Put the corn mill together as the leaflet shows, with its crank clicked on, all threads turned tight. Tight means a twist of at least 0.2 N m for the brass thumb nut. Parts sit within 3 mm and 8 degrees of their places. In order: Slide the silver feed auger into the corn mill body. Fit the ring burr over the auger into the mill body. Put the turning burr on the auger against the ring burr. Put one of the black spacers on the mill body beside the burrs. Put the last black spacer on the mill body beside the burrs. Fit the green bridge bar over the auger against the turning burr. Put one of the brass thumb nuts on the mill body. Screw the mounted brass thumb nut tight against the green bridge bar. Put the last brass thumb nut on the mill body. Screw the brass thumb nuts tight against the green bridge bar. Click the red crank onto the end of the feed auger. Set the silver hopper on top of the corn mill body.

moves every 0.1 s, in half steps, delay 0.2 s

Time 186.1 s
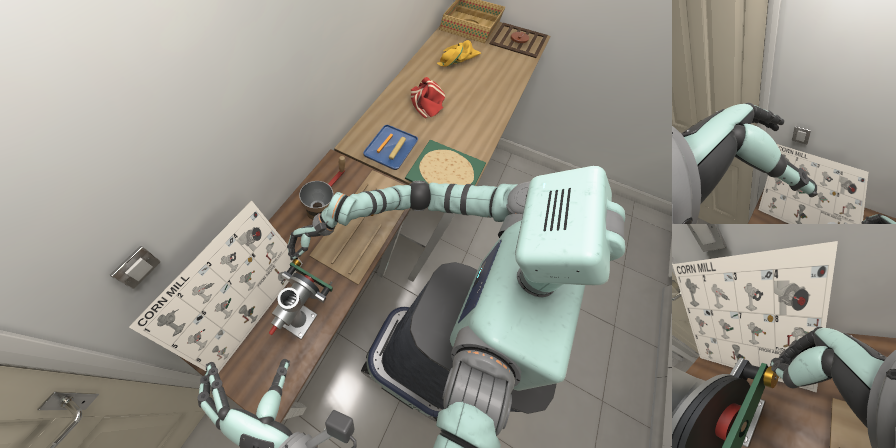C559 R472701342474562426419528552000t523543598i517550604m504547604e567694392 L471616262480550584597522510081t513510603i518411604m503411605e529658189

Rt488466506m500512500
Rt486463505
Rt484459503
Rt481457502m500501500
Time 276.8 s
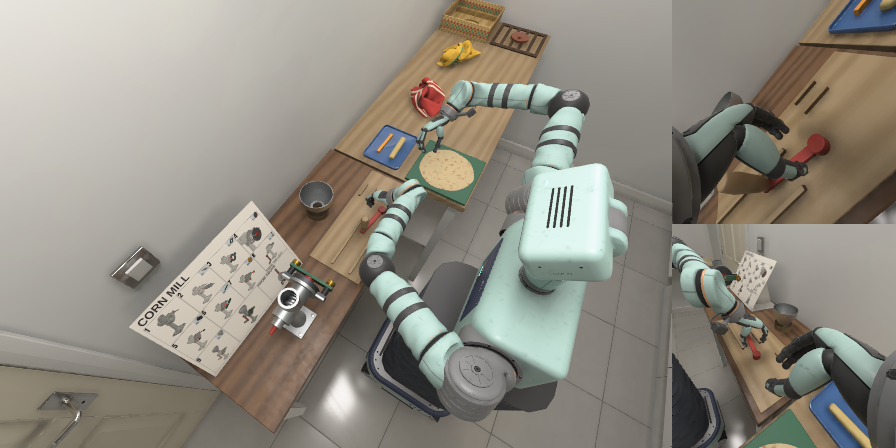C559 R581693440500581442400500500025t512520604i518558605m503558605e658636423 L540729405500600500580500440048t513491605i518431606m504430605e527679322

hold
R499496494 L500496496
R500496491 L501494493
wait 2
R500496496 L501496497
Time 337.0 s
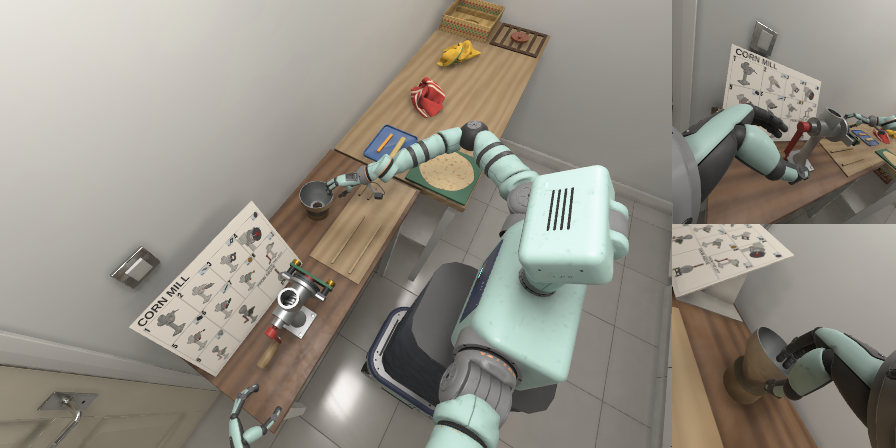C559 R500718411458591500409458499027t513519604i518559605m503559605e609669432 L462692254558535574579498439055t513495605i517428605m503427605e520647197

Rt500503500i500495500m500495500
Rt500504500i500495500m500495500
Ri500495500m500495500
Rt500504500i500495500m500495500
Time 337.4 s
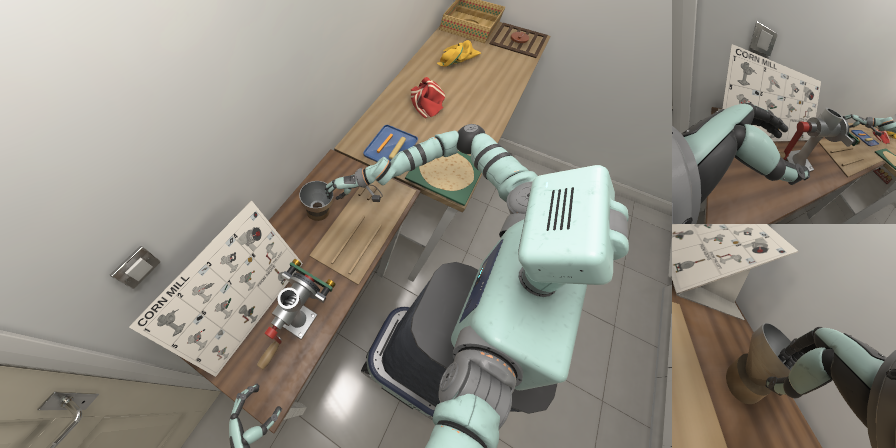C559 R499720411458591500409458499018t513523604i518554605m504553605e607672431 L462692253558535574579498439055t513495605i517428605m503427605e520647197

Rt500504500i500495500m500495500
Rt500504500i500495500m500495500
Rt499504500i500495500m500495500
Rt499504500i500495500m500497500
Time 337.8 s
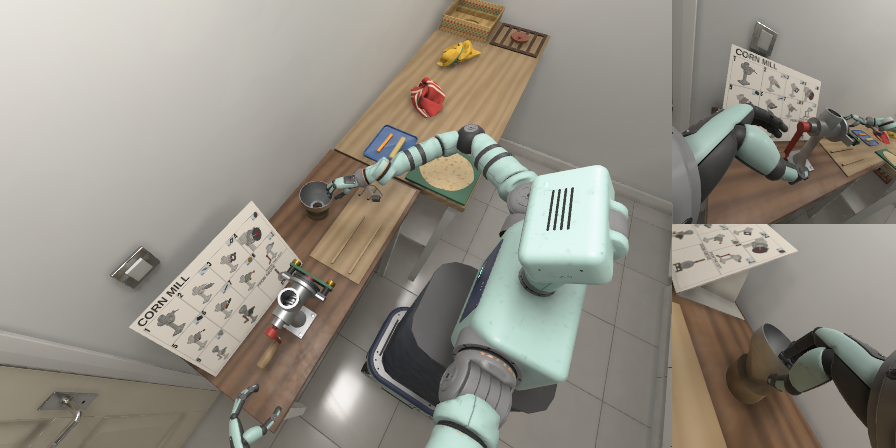C559 R499720411458591500409458499007t513527604i518548605m504547606e607672431 L462692254558535574579498439055t513495605i517428605m503427605e520647197

R503498501t500504500m500500499
Rt500504500
Rt501504499i500495498m500497499
Rt501510496i499491496m500495498
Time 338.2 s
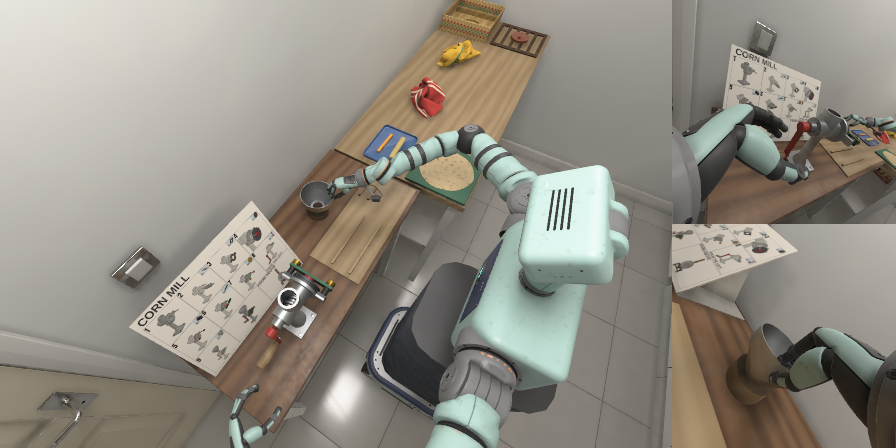C559 R498720411458591500409458499002t512530605i518544606m503544605e607672431 L462692253558535574579498439055t513495605i517428605m503427605e520647197

Rt502515494i499488495m500493498
R503496501t502516494i499490496
R503488501t502516494
R504480500i497491496
R504466498m501494497
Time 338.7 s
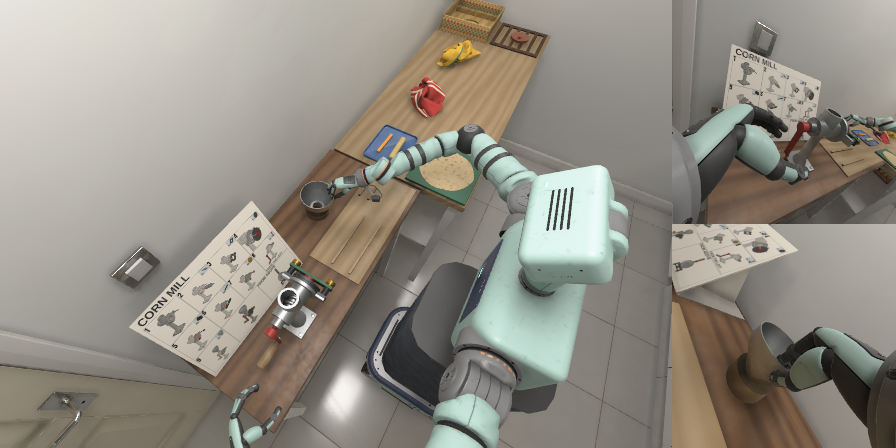C559 R498720411458591500409458499000t513532604i519541605m503543605e607672431 L462692254558535574579498439055t513495605i517428605m503427605e520647197

R503452496
R502440490500500500500
R502434481501500497500
R500434460502500495500
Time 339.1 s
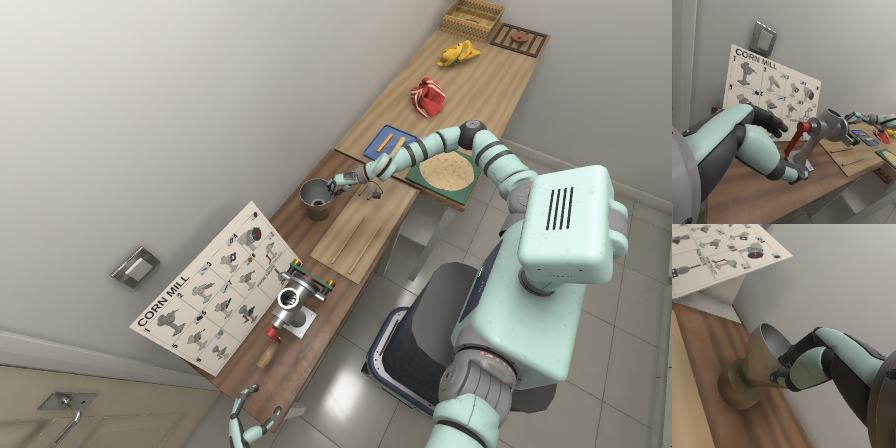C559 R498714411458591500409458499000t512531604i517542605m503543605e607667432 L462692254558535574579498439055t513495605i517428605m503427605e520647197

R498436441505500493500e470454493
R497436421506502490500e455452486
R496436409507502488500
R496438404507502488500
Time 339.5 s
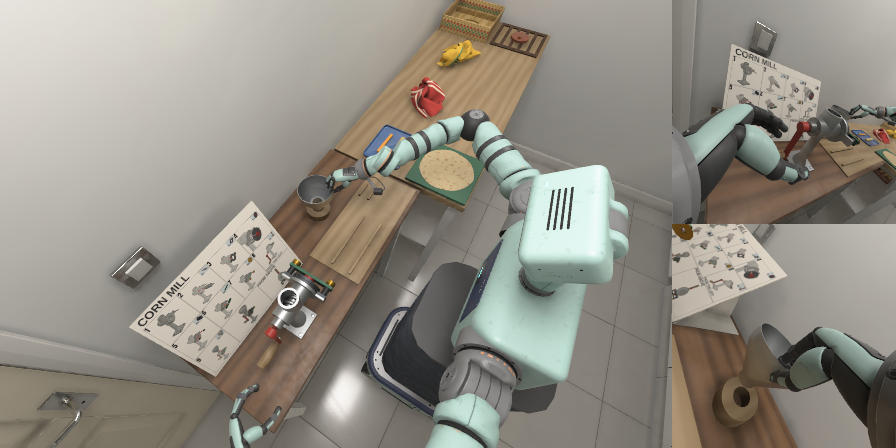C559 R498701403462592502408462498000t512531604i517542605m503542605e604657431 L462692254558535574579498439055t513495605i517428605m503427605e520647197

R496438404507502488500
R496438404508502485500
R495438402507502488500
R492442402505500491500
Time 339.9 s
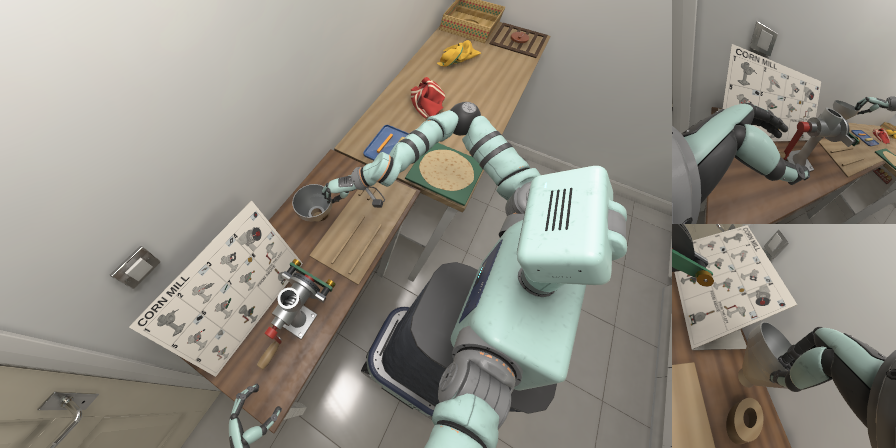C559 R497688382471595508404471498000t512531604i517542605m503542606e591647425 L462692253558535574579498439055t513495605i517428605m503427605e520647197

R490446402503500492500e437444430
R488450401499500494500
R485452401495500498500
R480454401491500500500
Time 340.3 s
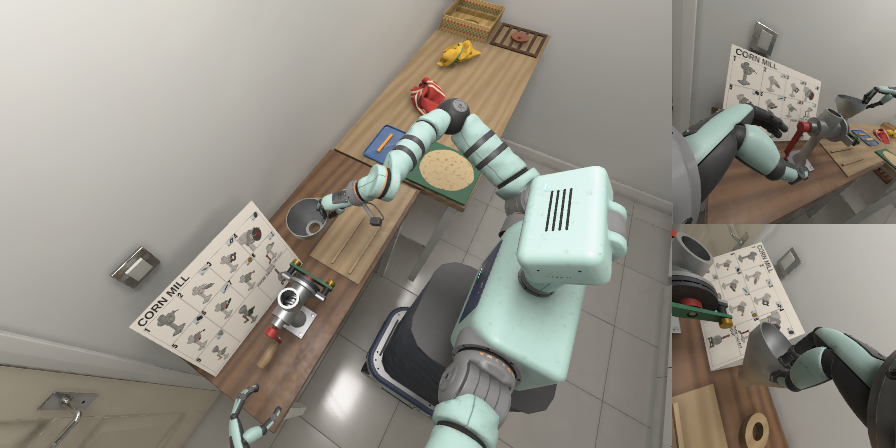C559 R495676361480597512402480498000t512531604i517542605m503543606e576634412 L462692253558535574579498439055t513495605i517428605m503427605e520647197

R480456401491500500500
R480456401492500502500
R480458401492500502500i500492497m501493496
R482462404492498502500
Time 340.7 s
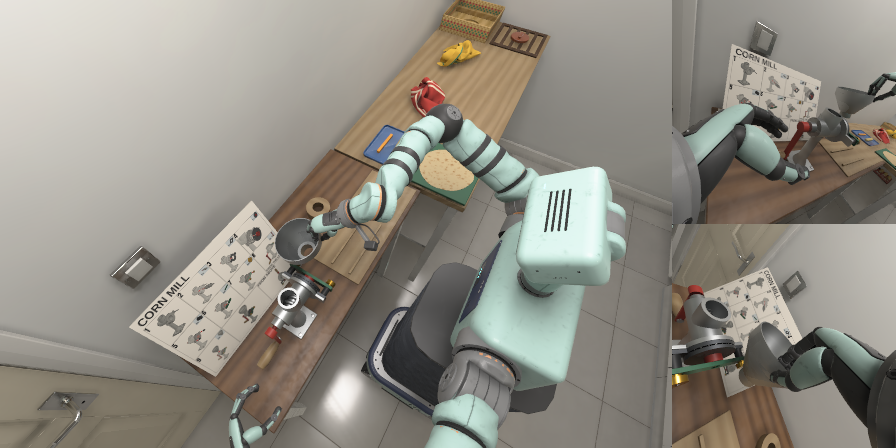C559 R490667338482598508402482499000t512532604i517542605m503543606e566627396 L462692254558535574579498439055t513495605i517428605m503427605e520646197

R483466410492498502500
R486476427495500503500
R490486447495500503500
R495496471
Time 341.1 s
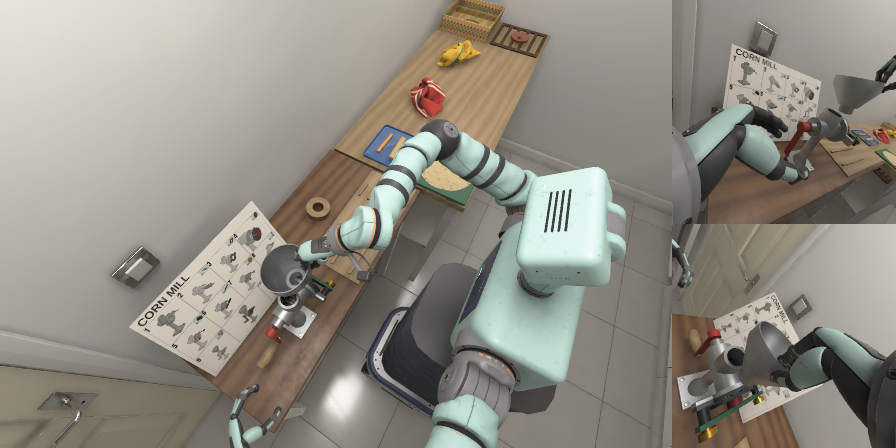C559 R485660317483599502401483500000t512532604i518542605m505543606e559623378 L462692253558535574579498439055t513495605i517428605m503427605e520646197

R501502488
hold
R504498500
hold
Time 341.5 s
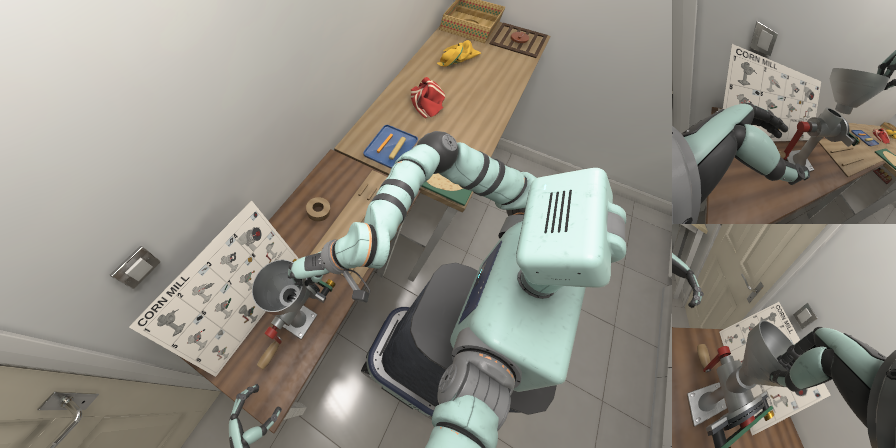C559 R483659309483598500402483500000t512532604i518542605m505542605e557623371 L462692253558535574579498439055t513495605i517428605m503427605e520646197

L504496500
R503496501
R502498504501500502500
R500502504
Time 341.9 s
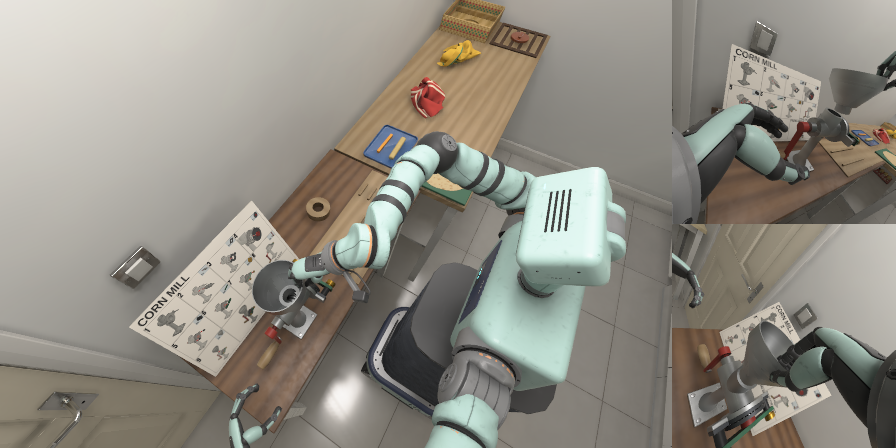C559 R483660308482598500402482500000t513532604i518542605m505542605e557624371 L462692254558535574579498439055t513495605i517428605m503427605e520646197

R498506505500500504500
R498510505
R497510504t503516494m499492495
R498508501501500502500
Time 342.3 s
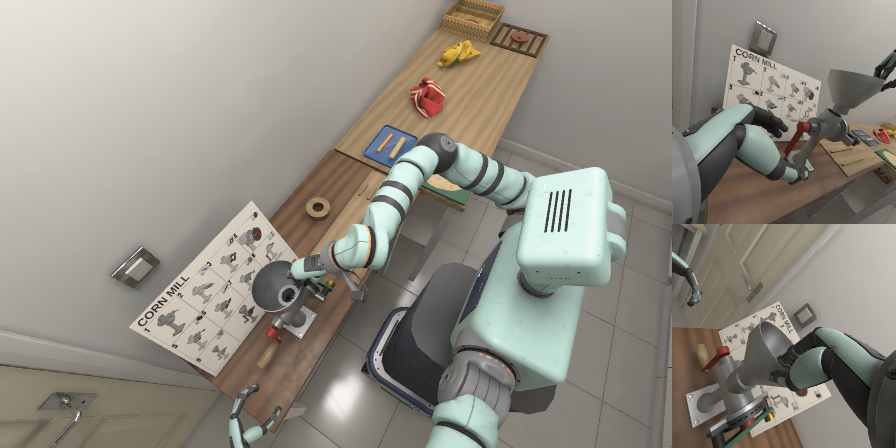C559 R482661309481598500402481500000t513532604i518542605m505542605e557625371 L462692254558535574579498439055t513495605i517428605m503427605e520646197

R500504500501500506500
R503504501500500509500
R510504502499500512500m502494497
R515506504501500515500
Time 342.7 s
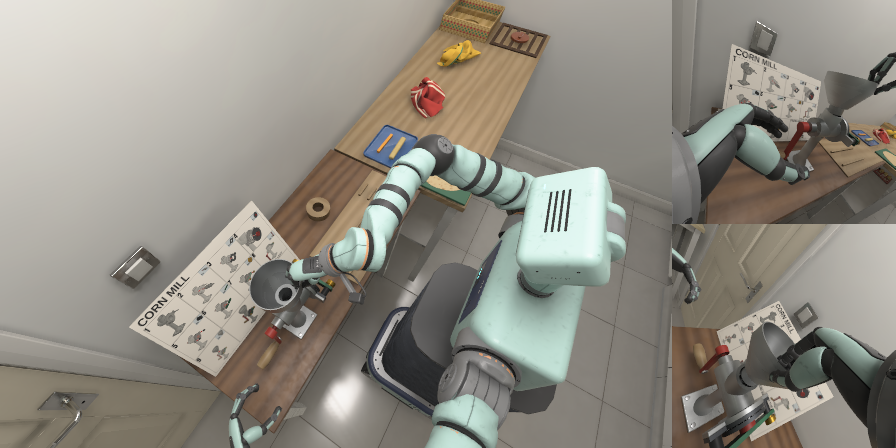C559 R481664309479598501402479500000t513531604i518542605m502542605e556626371 L462692254558535574579498439055t513495605i517428605m503427605e520646197

R517508503501500515500
R518508500501500515500m500493496
R518510500501500515500
R518512500500500513500
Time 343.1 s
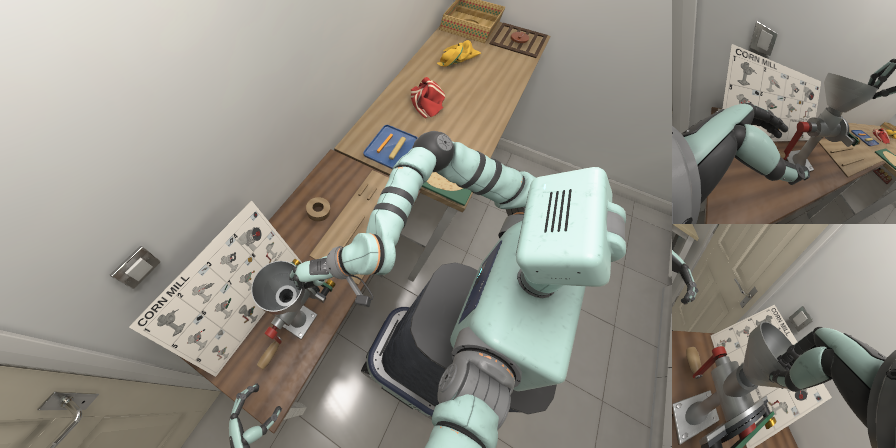C559 R482666310470595501405470500000t513531604i518542605m504542605e556626374 L462692254558535574579498439055t513495605i517428605m503427605e520646197

R513512500499500512500
R512512501e497504499
R509510500500500504500e499500498
R505506502
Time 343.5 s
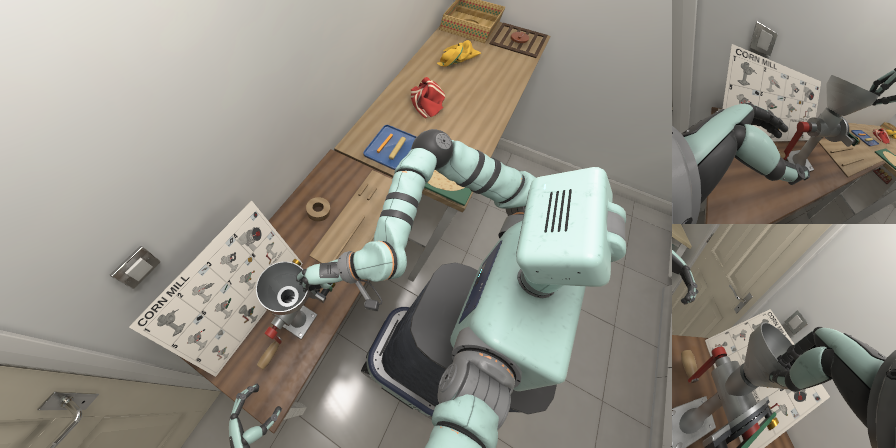C559 R485669309460592501408460500000t513531604i518542605m503542605e557628377 L462692253558535574579498439055t513495605i517428605m503427605e520646197

hold
hold
hold
hold
